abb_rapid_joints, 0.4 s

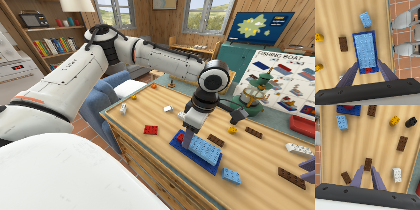R joints 113 45 -114 94 -74 82 -43, 494 -252 71, 0 0 -100, 100 -5 0, 29. L joints 108 28 -102 109 104 -82 -14, 401 82 63, 0 0 -100, -100 4 0, 74. Torso joints 274. Base. Camera 138 50 431, 61 45 -65, 59 -80 0
T_ROB_R: MoveAbsJ [113.3,45.1,-113.6,93.7,-74.1,82.3,-42.7], vmax, fine, tool0;
T_ROB_R: g_MoveTo 29.5;
T_ROB_L: MoveAbsJ [107.9,27.8,-102.4,108.7,103.8,-81.6,-14.1], vmax, fine, tool0;
T_ROB_L: g_MoveTo 73.7;
Set_torso [274.0];
Set_base [0.0,0.0,0.0];

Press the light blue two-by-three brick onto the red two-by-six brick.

T_ROB_R: MoveAbsJ [113.3,45.1,-113.7,93.7,-74.1,82.2,-42.7], vmax, fine, tool0;
T_ROB_L: MoveAbsJ [110.3,18.1,-100.5,103.4,107.8,-82.1,-5.1], vmax, fine, tool0;
T_ROB_L: g_MoveTo 45.7;
Set_base [-0.2,0.0,0.0];
